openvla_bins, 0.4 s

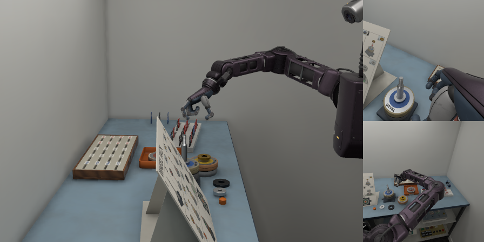R 52 -4 1493, 4 98 -21, -99 1 -12, 34, tips 14 7 93, 13 71 94, 5 36 62, -8 34 55, -18 33 50. Base. Camera 1492, 2 -96 -26

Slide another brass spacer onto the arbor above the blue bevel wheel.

145 174 172 128 143 132 112 128 128 128 128 128 128 128 128 128 128 128 128 128 128 128 128 128 128
